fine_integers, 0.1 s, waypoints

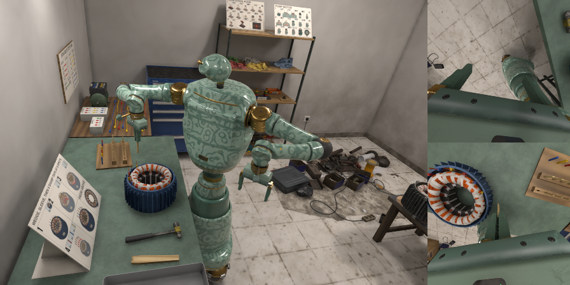R 347 -283 1069, -1 0 -100, -24 -97 0, 3. L 339 358 1040, -1 0 -100, 0 -100 0, 110. Base. Camera 1245 585 1772, -78 -38 -49, -49 86 11
34709,-28305,106854,31148,-3837,-80,325,33854,35812,104004,31374,47,-86,11000,0,0,0

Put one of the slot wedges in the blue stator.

36384,-22514,107816,30056,-9058,-93,33,33773,35831,103937,31390,-10,-148,11000,22,10,8
